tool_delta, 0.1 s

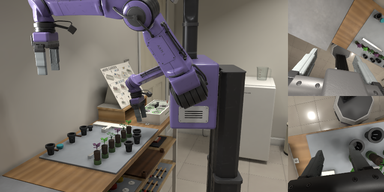R -20 497 1478, 20 98 -8, -36 0 -93, 64. L -326 129 912, 0 100 0, 7 0 100, 94. Base. Camera 613, 0 24 97, 100 1 0

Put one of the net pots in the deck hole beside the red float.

R514590510493504525500 L500500500500500500500 B500500500
